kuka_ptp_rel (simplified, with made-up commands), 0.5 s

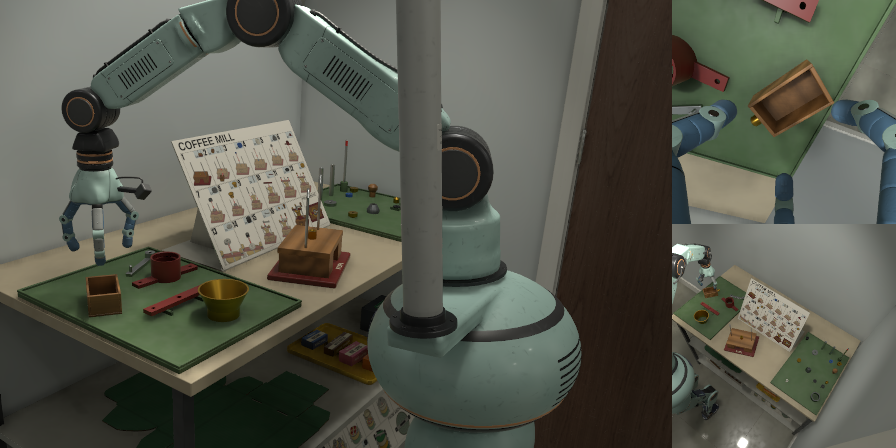R joints -23 44 76 -3 54 -57, 544 235 122, 0 0 -100, 14 99 0, 88, tips 0 -52 147, 45 26 146, -45 26 147. Torso joints 287. Base. Camera -417 937 563, 52 -80 -32, -83 -56 6

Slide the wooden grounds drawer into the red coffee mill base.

PTP_REL {A1 0.79, A2 0.83, A3 -1.68, A4 0.18, A5 0.85, A6 -21.45}
GRIP(88.1)
